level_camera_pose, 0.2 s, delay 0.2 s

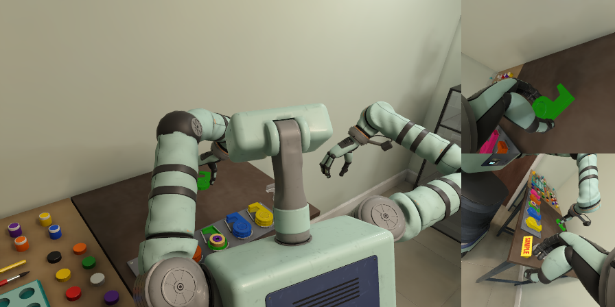R 345 567 920, 0 100 0, -98 0 -18, 30, tips 12 18 105, 18 61 105, 3 60 106. L -50 616 917, 0 100 0, 100 0 1, 44, tips 13 -11 104, 18 -67 105, 4 -69 105. Base. Camera 689, 3 49 87, 100 -6 0
R586642480500600500402500482030t500500500i500500500m500500500 L487654479500600500600500501044t500500500i500500500m500500500 B500500500

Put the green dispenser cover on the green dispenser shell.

Rt500499500m501501500 L487654479500600500600500501030t501484497i499511498m500506499 B478463548
